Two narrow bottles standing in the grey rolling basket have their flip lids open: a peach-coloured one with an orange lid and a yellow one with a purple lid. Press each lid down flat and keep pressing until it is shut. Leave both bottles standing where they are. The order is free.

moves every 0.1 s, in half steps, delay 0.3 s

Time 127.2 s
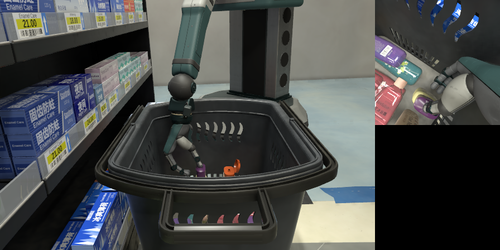C520 R499608446553581476417555504029t514519626i522562625m504563625e519480511

R506498508t503521495
R511480505t503518495i500507500m500507500
R512466503498504500500t502509496i500507500m500507500
R512454501498508500500t501498499
R520454501499508498500t499480503i500509500m500509500
R529460499499508498500i500504500m500504500
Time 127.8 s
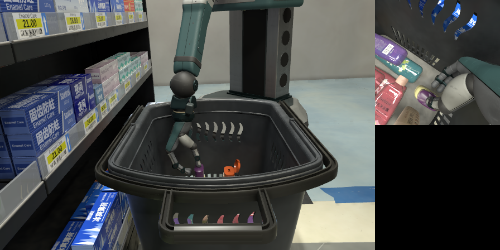C520 R501605447553581477417556504018t516535623i522567625m504567625e519476509

R540470497499508498500t499477502i500511500m500511500
R548480497t499491501i499503500m500503500
R552488498501504496500t499484500i499513500m500513500
R554494497t500496500i500503500m500503500
R558502498499504498500t500486500i500514500m500514500
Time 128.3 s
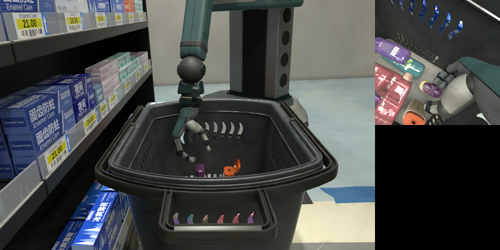C520 R507595447553580471418557509045t516518624i522578625m504578625e522462506

R559506496499504498500
R554508497t500491500
R546508497500502498500
R529506499
hold
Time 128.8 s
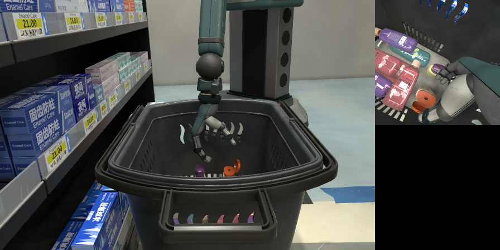C520 R521594446554579469420559511078t515501625i521594626m504593625e529459503

hold
hold
R502520500
R502540500
R501556502
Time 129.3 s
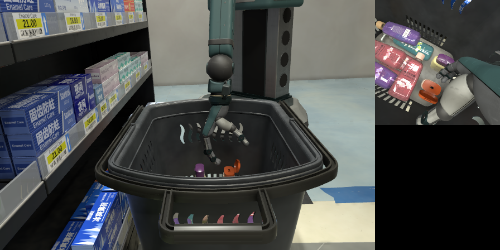C520 R528595446554578469421560512085t515497624i521596625m504596625e533459502

R501556502
R501554502
R500544500t500501500i500499500
R498532500t500505501i500496501m500498500
R498522500t500504500i500496500m500496500
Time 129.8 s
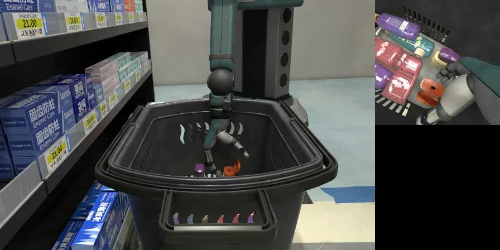C520 R528607446554578469421560512085t515497624i521596625m504596625e533470503

Rt500503500i500498500m500498500
R498502501t500507500i500497500m500498500
R498498500t500513501i500494501m500497500
R498496500m500496500
R498494500t500512500i500492500m500492500
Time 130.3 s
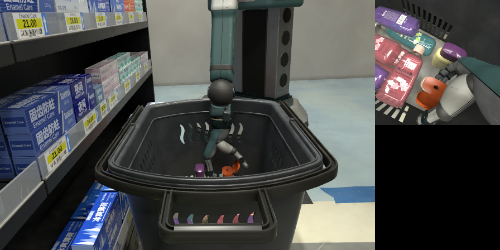C520 R528613446554578469421560512080t515499624i521593626m504594625e534478505

R498494500i500492500
R500494500t500510500i500492500m500492500
R500494500t500510500i500492500m500493500
R498490500t500510499i500492499m500493500
R498490500t500506499m500493500
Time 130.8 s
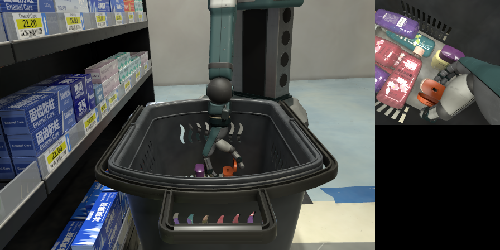C520 R527611446554578469421560512061t516511625i521584626m504588625e533477504

R498490500t499495500i500501500m500496500
R498490500t500498500i500499500m500499500
R496492499t500503500i500497500m500499500
R496494499t500502500i500497500m500495500
R496494499t500501500
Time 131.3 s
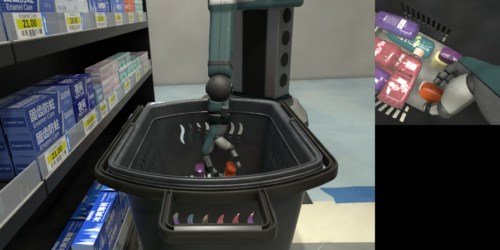C520 R526609446554578469421560512047t515517624i521578626m504580625e533475504

R498494500t500502500i500497500m500495500
R496494501t500499500i500499500m499500500
R496496501t500504500i500496500m500499500
R496496499t500509499i500494499m500498500
R496496499500502500500
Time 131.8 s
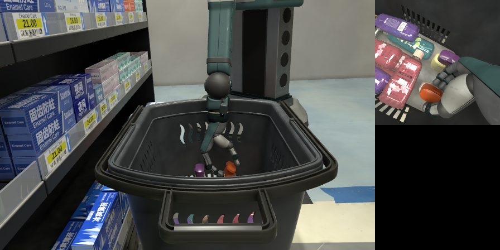C520 R526607446554578469421560512040t515520624i521574626m504575625e532473504

R496498501500512498500t500502500i500498500m500496500
R495500503499524496500t500500501i500499501m500495500
R495502505499530494500m500495500
R493504504499530494500t500502500i500498500m500499500
R493506504499530494500t500501500i500500499m500498500
